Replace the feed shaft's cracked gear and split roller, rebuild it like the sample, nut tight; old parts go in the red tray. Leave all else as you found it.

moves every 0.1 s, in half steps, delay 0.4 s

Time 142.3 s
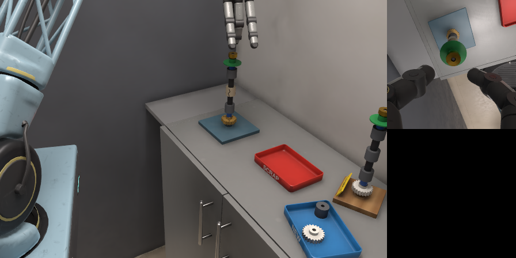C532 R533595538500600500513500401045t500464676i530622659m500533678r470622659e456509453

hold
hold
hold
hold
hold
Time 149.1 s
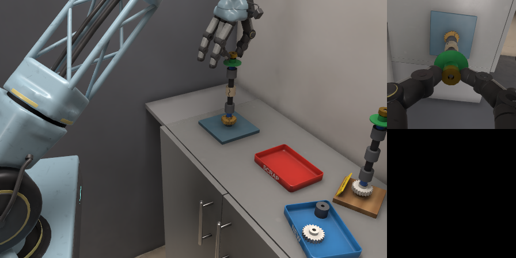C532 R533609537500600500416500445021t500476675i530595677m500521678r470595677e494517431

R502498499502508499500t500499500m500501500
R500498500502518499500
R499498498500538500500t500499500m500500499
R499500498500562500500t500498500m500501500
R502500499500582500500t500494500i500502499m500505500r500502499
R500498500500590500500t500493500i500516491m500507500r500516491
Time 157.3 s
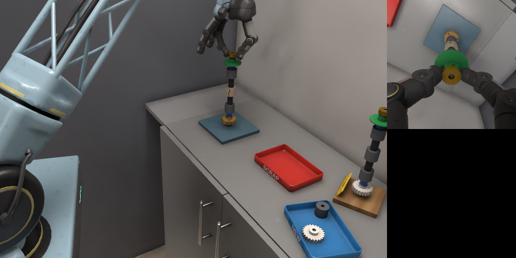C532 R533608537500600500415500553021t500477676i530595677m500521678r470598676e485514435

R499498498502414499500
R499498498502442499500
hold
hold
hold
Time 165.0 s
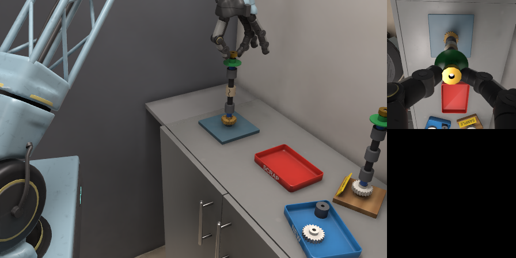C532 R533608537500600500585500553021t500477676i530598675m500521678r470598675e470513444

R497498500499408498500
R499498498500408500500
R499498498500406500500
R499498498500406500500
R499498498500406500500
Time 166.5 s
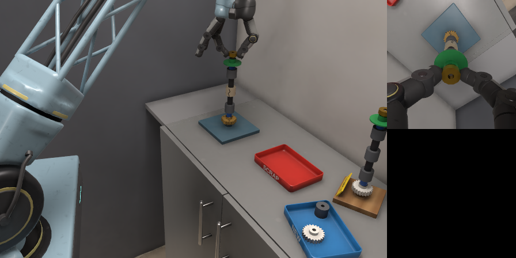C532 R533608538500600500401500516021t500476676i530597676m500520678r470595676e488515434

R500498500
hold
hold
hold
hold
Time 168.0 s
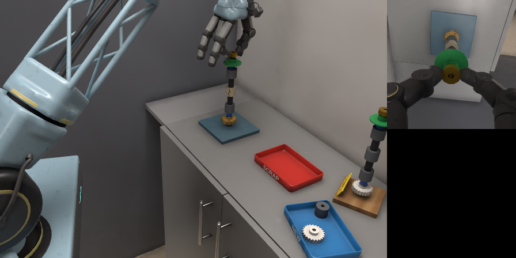C532 R533608538500600500416500446022t500476676i530597676m500521678r470595676e493516431

R499498498500590500500t500493500i500509495m500507500r500510495
R499498498500590500500t500493499i500516490r500517491e472492516
R500500500501590502500t500497500i500516490m500504500r500517490
R502500499501590502500i500516489r500516489
R502500499500590500500i500513490r500514489
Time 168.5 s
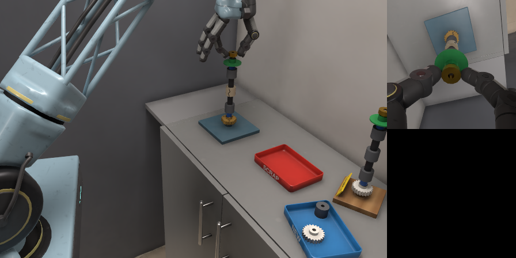C532 R533607538500600500400500490027t500473676i530597676m500523679r470595676e490515433

R499498498498590501500t500501500i500510492r500511491
R497498500500590500500i500506495r500507494
R502500499500590500500i500504497r500504497
R502500499500590500500
R500500500501588502500
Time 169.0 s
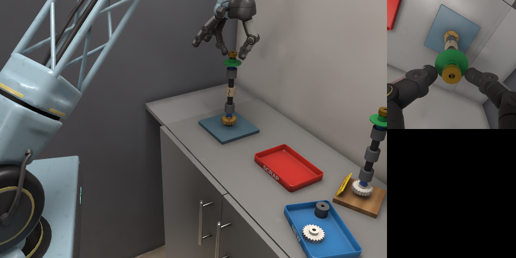C532 R533607537500600500423500564037t500468676i530618663m500529679r470617663e483513436

R499500498501588502500
R499498498501590502500
R500498500500590500500
R500500500500590500500e471500519
R499500498500590500500
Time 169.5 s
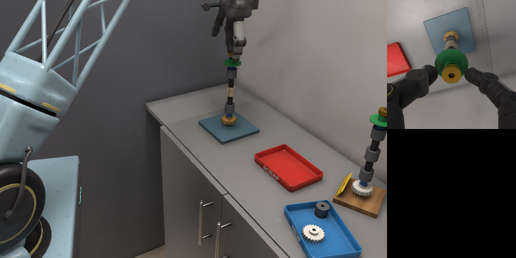C532 R533608538500600500490500600037t500469676i530625657m500529679r470625657e478513439

R499500498500590500500
R500500500500588500500
R500500500501588502500
R500498500501590502500
R500498500500590500500
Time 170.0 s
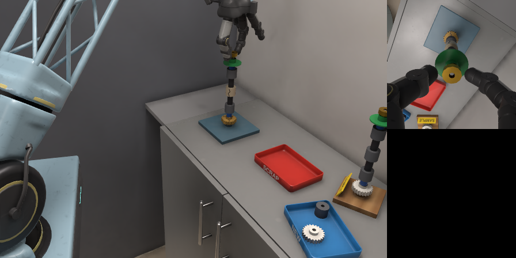C532 R533607537500600500564500577037t500469676i530625657m500529679r470625657e472512442

R500500500500590500500
R499500498500588500500
R500500497500590500500
R500498500500590500500
R498500501501590502500
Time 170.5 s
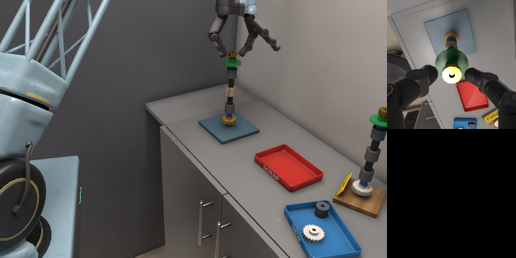C532 R533607537500600500600500510037t500469676i530625657m500529679r470625657e467513446

R500500500501588502500e476508518
R502500499500588500500
R500500500500590500500
R500500500500590500500
R500498497500590500500
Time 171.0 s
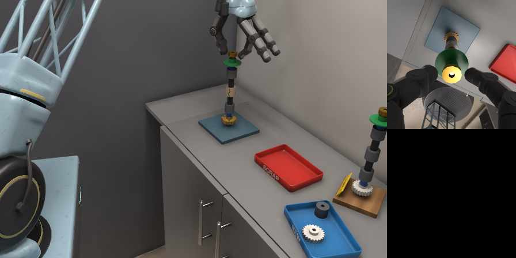C532 R533607538500600500582500443037t500469676i530625657m500529679r470625657e462514449

R500498500500584500500
R500500500500554500500
R502500499500522500500
hold
hold
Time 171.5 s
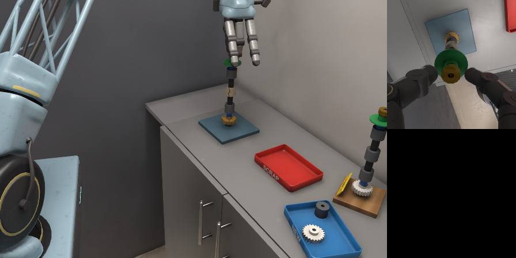C532 R533607537500600500510500401037t500469676i530625657m500529679r470625657e456516453

R500500500
hold
hold
hold
R502502499
hold
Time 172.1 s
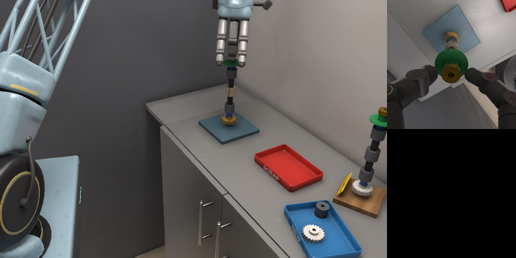C532 R533607538500600500486500401037t500469676i530625657m500529679r470625657e455517455

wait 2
R499498498500508500500t500502500m500497500
R499500498500516500500t500505500m500494500
R497500500500520500500t500505500
R500500500500518500500t500505500m500494500
R500500500500514500500t500505500m500494500
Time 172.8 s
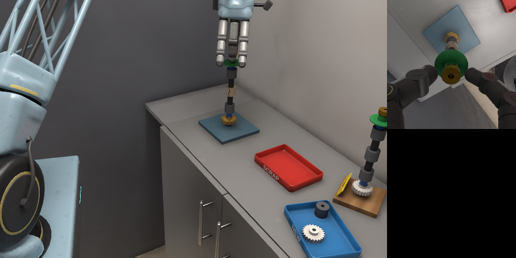C532 R533608537500600500486500401037t500469676i530625657m500529679r470625657e455517455

Rt500505500m500494500
R499498498500492500500t500505500m500499499
R500498500500474500500t500502499i500499501m500495498r500499501
R502500499500446500500t500505498i500496503m500490496r500494505
R502500499500424500500t500506497i500491507m500487496r500493506
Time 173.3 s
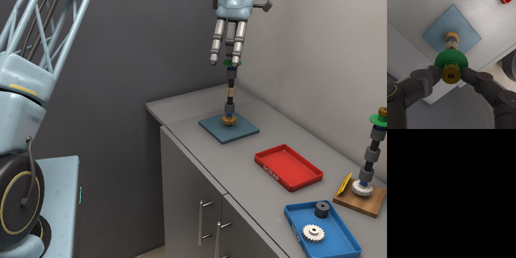C532 R533608538500600500471500404024t500475676i530625657m500522679r470625657e454518455

R499498498500410500500i500492507m500488496r500492506
R500498500500408500500t500507498i500492506r500492506
R500498500500406500500i500492506r500492506
R500498500500406500500i500492506r500492505e515492487
R499498498500408500500i500497502r500492505
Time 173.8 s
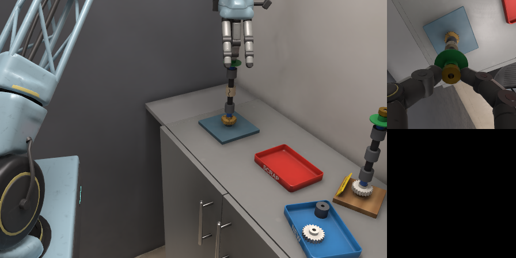C532 R533608537500600500512500401021t500476676i530619662m500520678r470619661e456517454

R497498500500408500500r500492505
R500498500500408500500r500492505
R500498500500408500500i500499501r500492505
R499498498500408500500i500497502m500488496r500492504
R499498498500406500500
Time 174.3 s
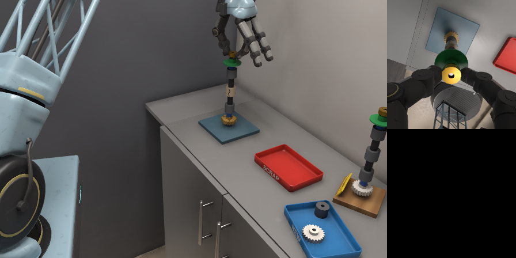C532 R533608537500600500580500440021t500476676i530608670m500521678r470608669e461515450

R497498500500406500500i500499500
R499498498500408500500r500497501
R499498498500408500500i500499500
R499498498500408500500i500496502
R499498498500408500500i500494503
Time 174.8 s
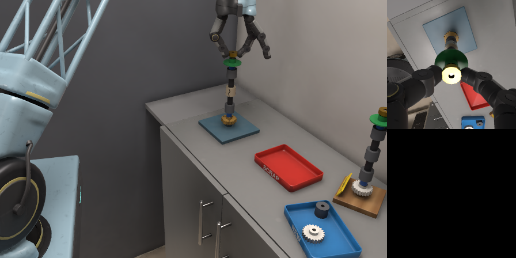C532 R533608537500600500599500516021t500476676i530606672m500521678r470597675e467513446

R499498498500408500500
R499498498500406500500i500495502
R499498498500406500500i500495502
R499498498500408500500e517502489
R499498498500408500500i500497501
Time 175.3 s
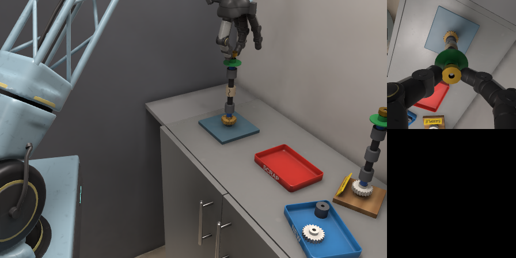C532 R533608538500600500557500582021t500477676i530601673m500521678r470595676e473512442

R499498498499408498500
R499498498500408500500
R497498497500408500500
R497498497500406500500
R499498498499406498500
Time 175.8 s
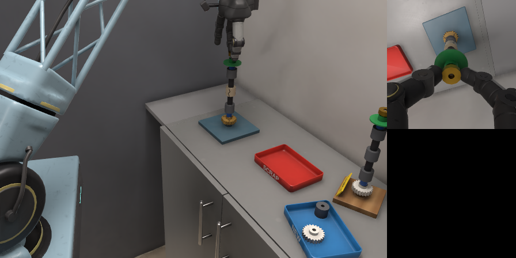C532 R533608538500600500480500598021t500476676i530596676m500521678r470595676e478512439

R499498498499408498500
R499498498500408500500
R499498498500408500500
R500498497500408500500
R499498498499408498500
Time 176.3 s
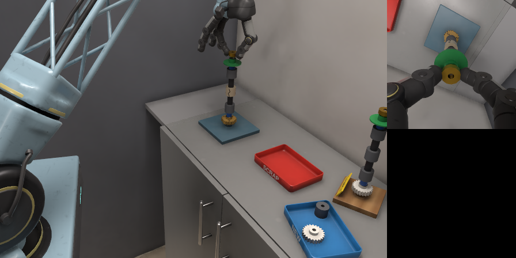C532 R533607538500600500415500553021t500476676i530595676m500520678r470595676e484513436

R500498497500408500500
R499498498500412500500
R500498497500442500500
hold
hold
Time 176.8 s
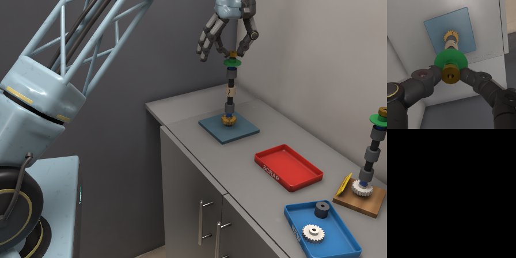C532 R533607538500600500403500475021t500476676i530595676m500520678r470595676e490515432

hold
Rt500504499m500495499
R500498500500504500500t500499500m500499500
R499498498500512500500m500501500
R499498498500526500500t500499500
R499498498500552500500t500499500m500501500
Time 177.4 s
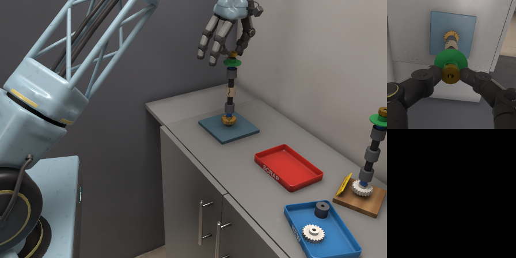C532 R533607537500600500416500445021t500476676i530595676m500520678r470595676e493517431

R502500499500576500500t500499500m500501500
R500500500500590500500t500495500i500502499m500506500r500502499
R500498500500594500500t500493499i500514492m500509499r500515492
R500498500500594500500i500520489m500507499r500517491
R499498498501592502500t500498499i500518490m500503499r500517490e470490515
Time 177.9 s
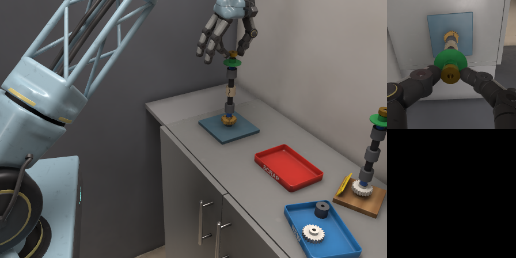C532 R533607537500600500408500461025t500474677i530595676m500522679r470595676e492516432

R499500498501592502500t500501500i500513491r500515490
R500498500500592500500i500511491m500499500r500513490
R500498500500592500500i500509493r500510492
R502500499500594500500r500506495
R499500498500594500500i500503498
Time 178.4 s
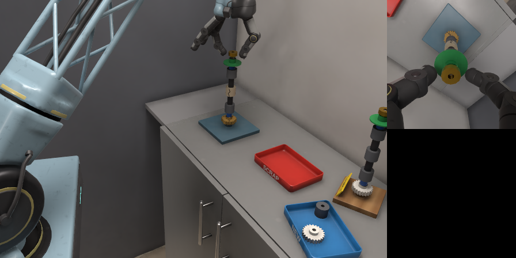C532 R533607537500600500411500546039t500467676i530614666m500529678r470612667e486514435

R500500500500592500500i500501499
R500498500500592500500
R499498498501592502500
R500498497501592502500i500502498
R500500500500592500500
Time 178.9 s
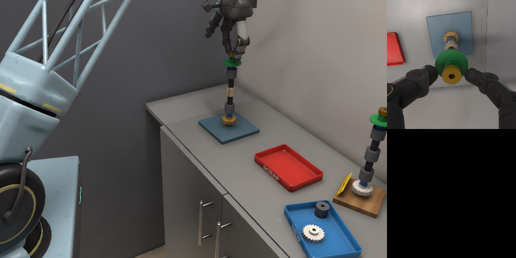C532 R533607537500600500465500594037t500469676i530624657m500529678r470624657e479513438

R500500500500594500500
R498500501500592500500
R500500497501592502500
R502500499501592502500
R500500500500594500500
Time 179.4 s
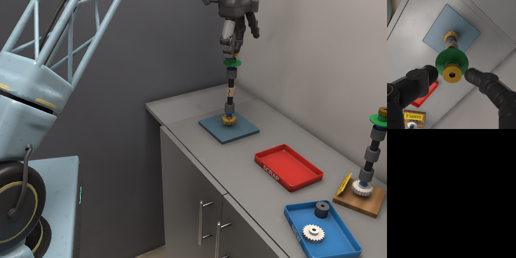C532 R533607537500600500544500590036t500469676i530622659m500529678r470625657e474512441

R498498501500592500500
R497498500500592500500e471504519
R500498497500592500500
R500500500500592500500
R500500500500592500500
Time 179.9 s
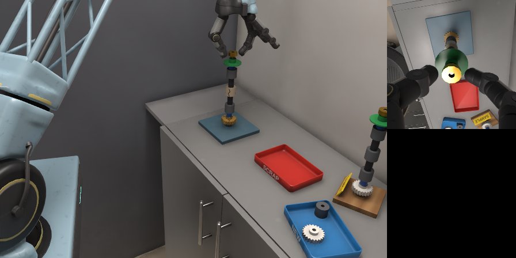C532 R533607537500600500595500530036t500469676i530622659m500529678r470625657e469513444

R502500499501594502500
R500498500501588502500
R502500499500556500500
R500500500500522500500
hold
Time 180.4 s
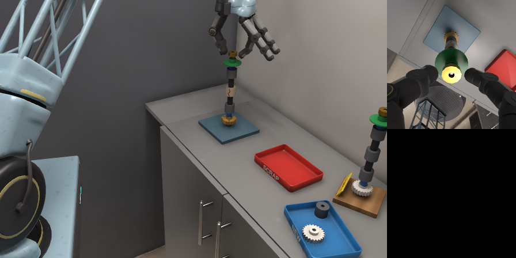C532 R533607537500600500584500445036t500469676i530622659m500529678r470625657e463514449

hold
hold
R500500500500508500500t500504500i500502498m500497500
R500500500500516500500t500505500m500495500
R500500500500520500500t500505500
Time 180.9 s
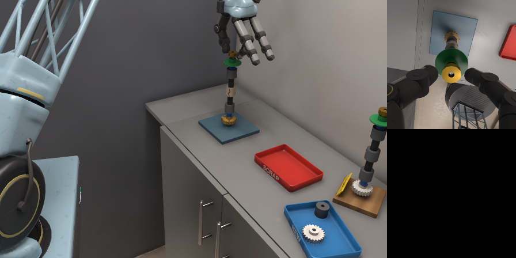C532 R533607537500600500561500420036t500469676i530622659m500529678r470625657e460515450

R500500500500518500500t500505500m500495500
R502500499500514500500t500505500m500496500
Rt500505500m500496500
R499500498500492500500t500501500m500495500
R499500498500474500500t500502499m500496499r500499501
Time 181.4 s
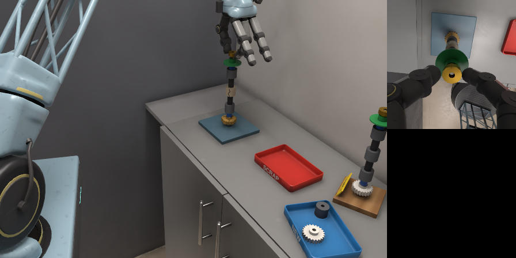C532 R533607538500600500554500416029t500473676i530622660m500525678r470625657e460515451

R500500497499446498500t500505498i500499500m500492497r500496504
R502500499499424498500t500507497i500495504m500490496r500493506
R500500500500412500500i500492506r500492507
R500500500500408500500t500508498i500493505r500490508
R500498500500408500500i500496503m500490497r500492506e517494489
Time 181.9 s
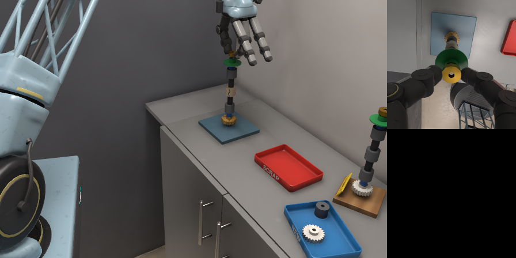C532 R533607538500600500555500416023t500476676i530621660m500522678r470624657e460515451

R500498500500408500500i500499501
R500498500500410500500
R502500499500408500500r500497502
R500500500500408500500
R500500500500408500500
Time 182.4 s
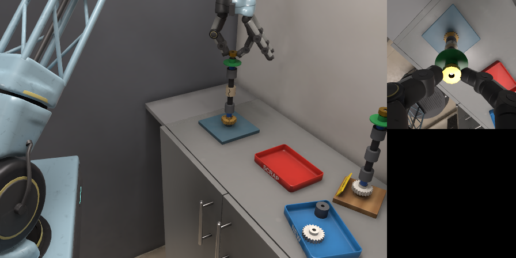C532 R533607538500600500598500482021t500477676i530607671m500521678r470612668e464514447

R500500500500410500500
R500500500500410500500
R500500500500408500500
R499500498500408500500
R499500498500408500500
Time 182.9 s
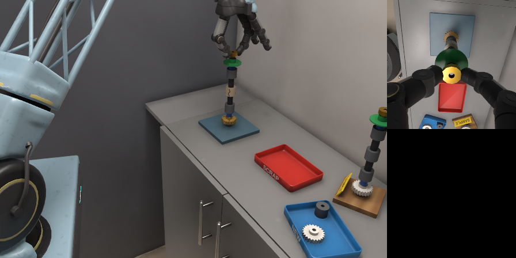C532 R533607537500600500582500558021t500477676i530609670m500521678r470608670e470513444

R499500498500410500500
R500500500500410500500
R500500500500408500500
R499500498500408500500
R499500498500408500500e515502490
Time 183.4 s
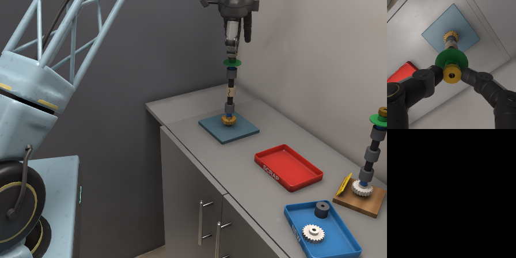C532 R533607537500600500524500597021t500477676i530609670m500522678r470608670e476512440

R499500498500410500500
R499500498499408498500
R499500498500408500500
R499500498500408500500
R499500498500410500500
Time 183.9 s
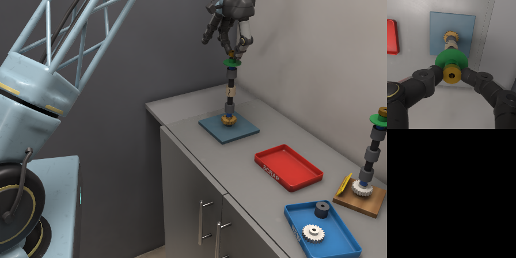C532 R533607538500600500441500580021t500477676i530609670m500521678r470608670e481513437

R499500498502410499500
R499500498500410500500
R499500498500414500500
R500502500500444500500
R500500497500476500500
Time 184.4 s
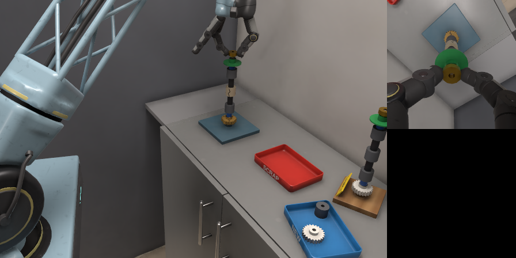C532 R533607538500600500401500514021t500477676i530609670m500521678r470608670e487514434

hold
hold
hold
R499498498500502500500
R499496498
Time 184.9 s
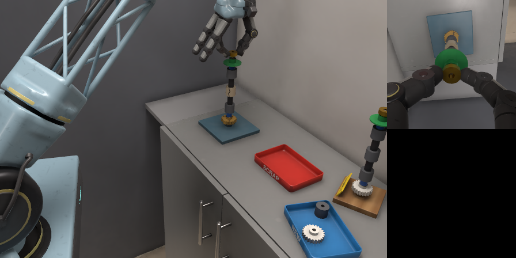C532 R533607538500600500406500465021t500477676i530609670m500521678r470608670e491516432

R499492498
R499488498500502500500
hold
hold
hold
R500486500
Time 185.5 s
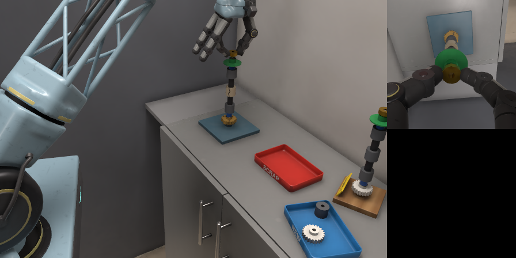C532 R533607538500600500406500466021t500477676i530609670m500521678r470608670e491516432

R500476497500502500500
R499478480500510500500
R498494460500522500500
R500510432500538500500
R501524415500548500500
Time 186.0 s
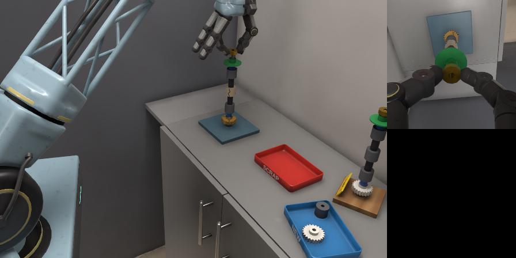C532 R533605537500600500406500466021t500477676i530609670m500521678r470608670e491515432

R504548412500548500500
R506570424500540500500
R506588440498530501500
R501594452498522501500
R495600460500514500500
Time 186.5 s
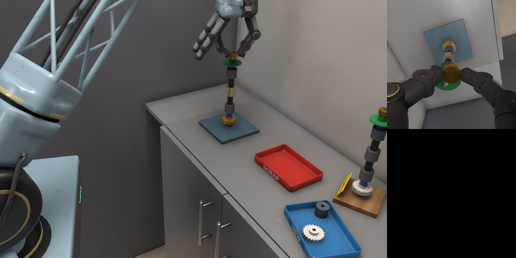C532 R533605526500600500401500489021t500477676i530609670m500521678r470608670e488507423

R489602465500508500500
R487604469e512516514
R485602473
R483604477
R482604479
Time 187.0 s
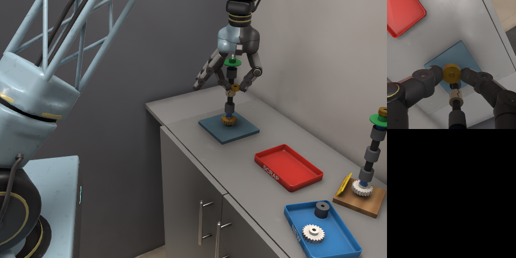C532 R534623512500600500401500514021t500477676i530609670m500521678r470608670e488504418

R486604480
R488600486
R495580494
R499556498
R502526499
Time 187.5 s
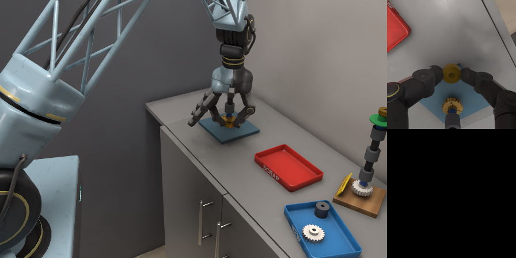C532 R530652505500600500401500516021t500477676i530609670m500521678r470608670e493510423

R502508499
hold
hold
R500502500
R500504500
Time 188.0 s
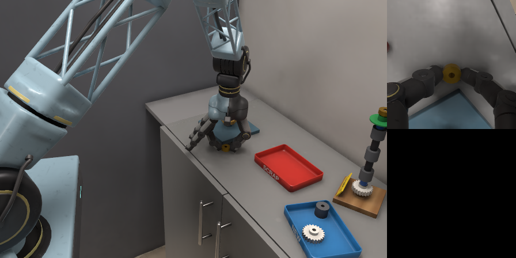C532 R529670503500600500401500516021t500477676i530609670m500521678r470608670e497518429

R500508500
R500508500
R499508498
R500500500
hold
hold
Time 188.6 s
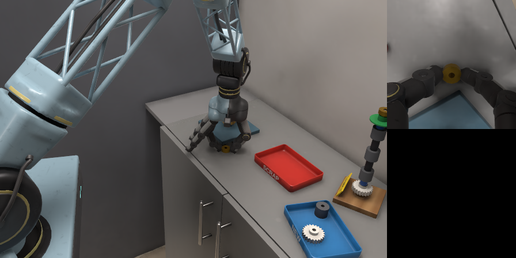C532 R529671503500600500401500516021t500477676i530609670m500521678r470608670e497518429

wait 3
R499500498500498500500t500504499i500499500m500493498
Rt500501499i500499500m500498499
R499500498501498502500t500499500i500501500m500501500
Ri500501500
Rt500499500i500501500m500501500
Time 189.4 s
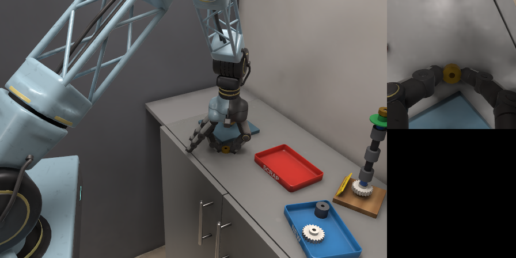C532 R529671503500600500401500516021t500477676i530609670m500521678r470608670e497518429

R500498500t500498500
R500488500t500496500m500503500
R500470500t500491500i500506496m500507500r500506496
R497440503500504500500t500491500i500507495m500508500r500509493
R492416506500512500500r500512490
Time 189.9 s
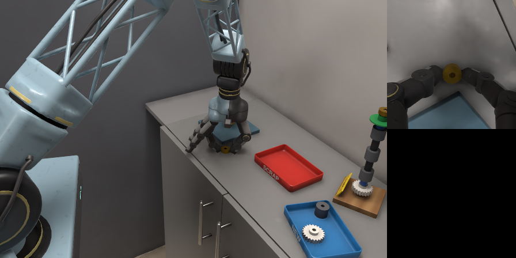C532 R529671503500600500401499514024t500476676i530609670m500524678r470608670e498518429

R481400518500532500500t500497500i500511491r500511491
R472398529500552500500i500509492r500509492
R468398540498568501500i500509492r500506495
R472400547498574501500i500505496
R477400553498576501500i500505496
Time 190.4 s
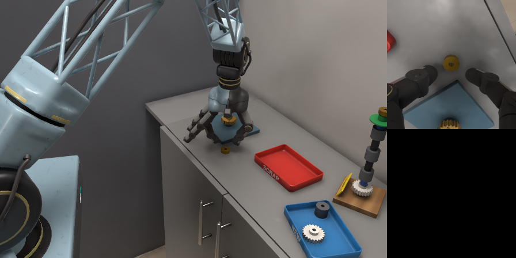C532 R528663503500600500401500516039t500468676i530613667m500530678r470613667e495513425

R480402556500574500500i500505496
R480402557500570500500
R480402557500564500500
R477404556498554501500
R476408555500542500500
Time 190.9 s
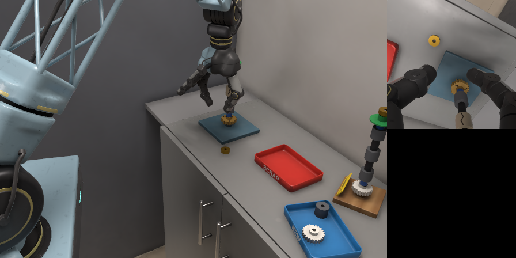C532 R522636513500600500426500567042t500466676i530622660m500532678r470624657e480503425

R487418550500530500500
R503432544501522502500e488512523
R526460533501512502500
R539486522500506500500
R531500508
